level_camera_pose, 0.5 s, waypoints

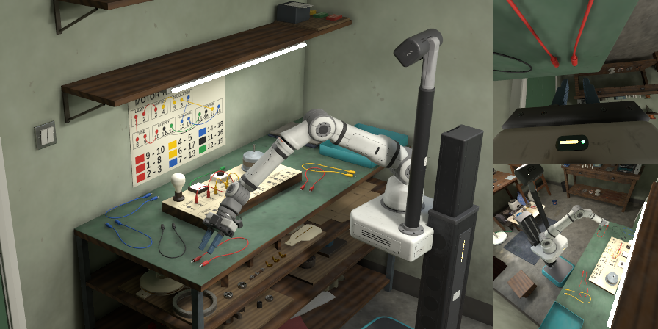R -129 1274 2185, -48 65 -59, 78 0 -63, 29. Base. Camera 1337, 0 40 92, 100 -1 0
R468819796452565441578500437029 B500500500

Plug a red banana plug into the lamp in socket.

R468830796450564442575500434029
